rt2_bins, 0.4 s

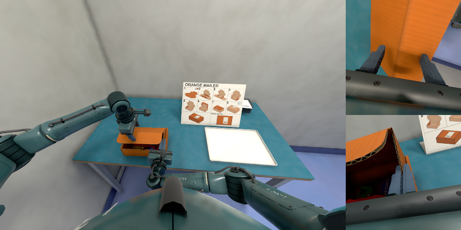R 482 52 104, 99 -8 -9, -8 -100 -4, 2. L 478 184 191, 20 -1 -98, -98 4 -20, 69. Base. Head 0 42. Camera 113 0 629, 74 0 -67, 0 -100 0

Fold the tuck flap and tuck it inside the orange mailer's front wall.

0 128 128 128 128 128 128 255 135 127 110 127 106 129 100 128 128 128 128 128
